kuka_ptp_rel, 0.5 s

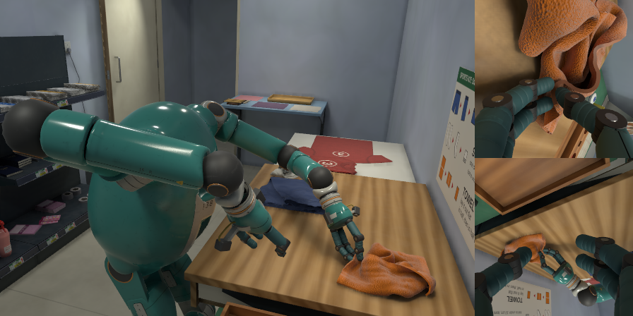R joints 50 123 -40 117 148 -55 -151, 388 -337 1063, 24 53 -81, -90 43 1, 46, tips 0 -32 146, 12 31 147, -12 31 146. L joints 70 34 -54 97 -137 57 28, 579 -53 900, 52 -51 -68, 47 -48 73, 0, tips 0 8 147, 12 -8 148, -12 -7 147. Torso joints 457. Base. Camera 512 -995 1476, -26 91 -33, 96 29 3

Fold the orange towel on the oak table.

R: GRIP(45.9)
L: PTP_REL {A1 1.03, A2 2.78, A3 2.65, A4 4.66, A5 1.71, A6 2.25, A7 0.98}
